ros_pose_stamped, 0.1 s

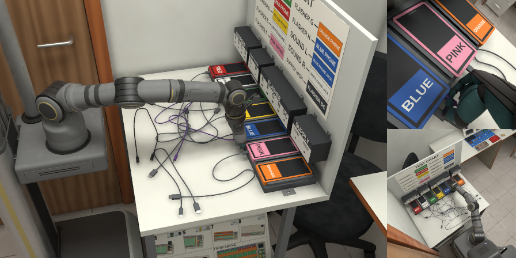R 621 -111 826, 11 57 -81, -3 -82 -58, 0, tips 13 31 90, 16 45 92, 5 38 53. Base. Camera 253 -1092 1760, 16 74 -65, 97 -22 -1
pose: {position: {x: 0.6213, y: -0.1108, z: 0.8256}, orientation: {x: -0.952, y: 0.029, z: -0.049, w: 0.301}}
gripper: {position: 0.0000}
thumb: {thumb_x: 0.0134, thumb_y: 0.0306, thumb_z: 0.0901}
index: {index_x: 0.0157, index_y: 0.0448, index_z: 0.0920}
middle: {middle_x: 0.0053, middle_y: 0.0375, middle_z: 0.0531}
base: {forward: 0.0000, left: 0.0000, turn_left: 0.000}

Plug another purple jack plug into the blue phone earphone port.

pose: {position: {x: 0.6228, y: -0.1101, z: 0.8255}, orientation: {x: -0.952, y: 0.028, z: -0.049, w: 0.301}}
gripper: {position: 0.0006}
thumb: {thumb_x: 0.0170, thumb_y: 0.0455, thumb_z: 0.0816}
index: {index_x: 0.0192, index_y: 0.0299, index_z: 0.0814}
middle: {middle_x: 0.0053, middle_y: 0.0376, middle_z: 0.0531}
base: {forward: 0.0001, left: 0.0001, turn_left: 0.000}
